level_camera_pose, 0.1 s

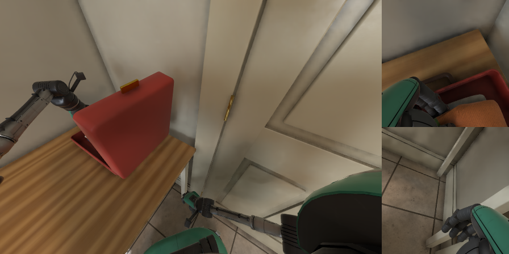R 24 848 183, 0 99 -13, -64 9 76, 59, tips 15 10 124, 21 84 126, 4 84 125, -13 85 121, -27 86 109. L -398 434 445, 60 80 6, 75 -53 -41, 0, tips 16 -39 124, 19 -55 126, 4 -54 126, -12 -49 122, -27 -50 109. Base. Head -17 38. Camera 1279, 3 72 70, 100 -4 0
R506712296500599487436509576059t500500500i500500500m500500500r500500500l500500500 L400608361560580506575447459000t500500500i500500500m500500500r500500500l500500500 B500500500 E500500

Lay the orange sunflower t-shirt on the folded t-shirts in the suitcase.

R506712296500599487436509576060l500501500 Lt501484494i500510496m501505498r500501500 E501500
